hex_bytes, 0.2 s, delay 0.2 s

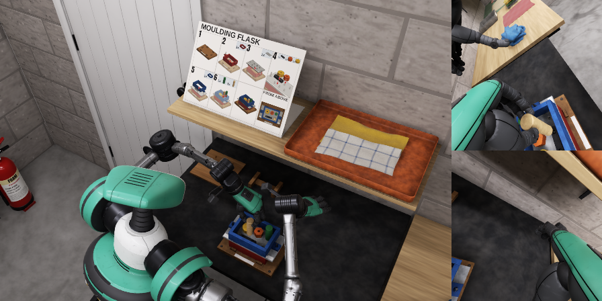R 198 1153 830, -1 100 0, 73 1 69, 96, tips 15 -36 106, 21 129 107, 4 130 108, -13 131 104, -30 124 85. L 30 1200 866, 0 100 0, -90 0 44, 18, tips 15 -30 124, 21 -63 126, 4 -62 126, -13 -55 121, -27 -57 109. Base. Camera 2186, -3 70 71, 100 4 0

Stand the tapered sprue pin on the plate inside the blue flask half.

8008008008008008000158008008008008008008008008008008008008008008007E77A98747F47FF853F86800800800800800800800800800800800800800800800800800800
